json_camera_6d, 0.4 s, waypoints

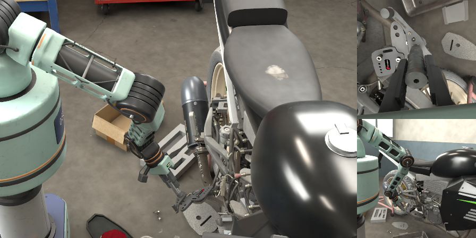R -11 234 1878, 50 77 40, -70 8 71, 23. Camera 1771, 4 -75 -66
{"arm": {"position": [-0.011, 0.234, 1.878], "rotation": [-0.512, 0.637, -0.576, -0.697, 0.083, 0.712], "gripper": 0.023}}

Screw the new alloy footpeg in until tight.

{"arm": {"position": [-0.011, 0.234, 1.879], "rotation": [-0.856, 0.382, 0.348, 0.116, -0.515, 0.850], "gripper": 0.018}}
